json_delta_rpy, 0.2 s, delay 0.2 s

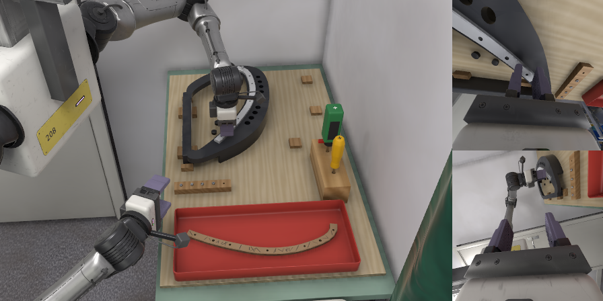R 344 -69 243, 5 99 -14, -1 -14 -99, 60. L 357 336 99, 0 0 -100, 38 -93 0, 22. Base. Camera 738 -718 1084, -25 68 -69, 95 33 -2

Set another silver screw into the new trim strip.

{"left": {"position": {"x": 6.4, "y": -44.7, "z": -0.3}}}
